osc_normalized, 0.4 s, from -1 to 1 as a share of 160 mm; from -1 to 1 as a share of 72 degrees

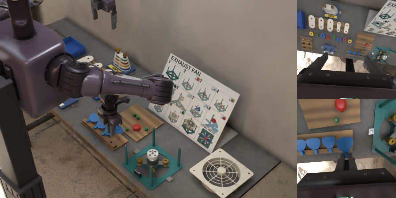R 298 -116 93, -1 1 -100, -9 -100 -1, 11. L 511 116 467, 0 0 -100, 0 -100 0, 110. Base. Camera -576 -1173 1452, 55 52 -65, 68 -73 -1

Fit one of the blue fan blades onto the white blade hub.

[0.125, -0.504, 0.344, -0.006, -0.013, 0.000, 1.00, 0.000, 0.002, 0.000, 0.000, 0.000, 0.000, -1.00, 0.000, 0.000, 0.000]
